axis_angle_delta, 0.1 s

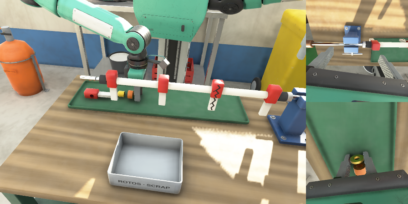R 478 -15 20, 1 0 -100, 99 17 1, 31. L 507 474 264, 0 0 -100, 0 -100 0, 110. Camera 1035 193 454, -76 -21 -62, -29 96 3

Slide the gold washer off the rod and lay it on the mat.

right position: 0.0 0.0 0.0; rotation: -0.71 0.70 0.04 0.1; gripper: 4.6
left position: 0.0 0.0 0.0; rotation: 0.66 -0.75 -0.09 0.1
